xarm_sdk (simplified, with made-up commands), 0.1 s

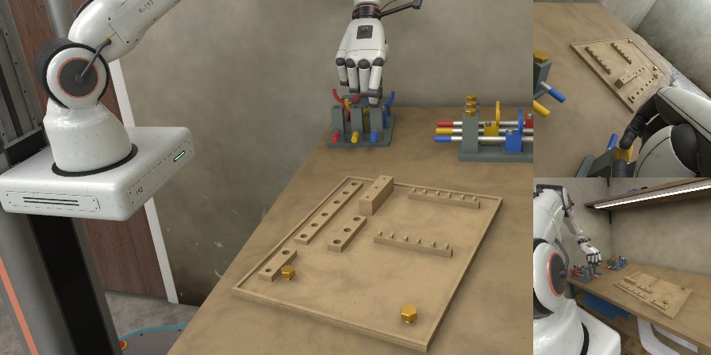R 547 409 99, 0 -1 -100, 6 -100 1, 8, tips 24 45 154, 25 85 158, 9 64 89, -14 60 80, -31 60 72. Base. Camera 798 -847 541, -36 83 -42, 93 34 -13
arm.set_servo_cartesian([546.9, 408.7, 99.2, 179.7, 0.1, 3.7])
arm.set_gripper_position(47)
arm.move_thumb(24.1, 45.5, 154.3)
arm.move_index(25.1, 84.7, 157.8)
arm.move_middle(8.9, 63.9, 89.1)
arm.move_ring(-14.1, 60.2, 79.7)
arm.move_little(-31.2, 59.7, 72.2)
base.move(0.0, 0.0, 0.0)

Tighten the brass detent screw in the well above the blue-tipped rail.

arm.set_servo_cartesian([546.7, 406.9, 99.0, 179.6, 0.2, 26.2])
arm.set_gripper_position(64)
arm.move_thumb(24.7, 43.8, 154.0)
arm.move_index(24.1, 86.7, 157.8)
arm.move_middle(8.9, 63.4, 89.4)
arm.move_ring(-14.3, 60.5, 79.5)
arm.move_little(-30.5, 59.3, 72.4)
base.move(0.1, 0.0, 0.0)
